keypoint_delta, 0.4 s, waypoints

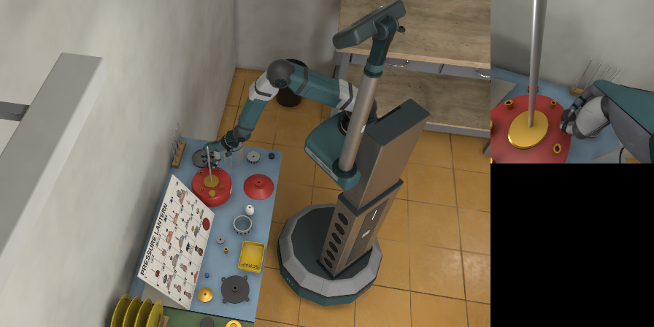R -158 1659 1180, -16 94 -30, -89 -1 46, 10, tips 16 29 124, 15 64 124, 7 45 63. Base. Camera 1763, 0 81 58, 100 0 0

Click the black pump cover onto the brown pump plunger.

R499495500493500505512501495t502522493i503481493m500500501 B500500500
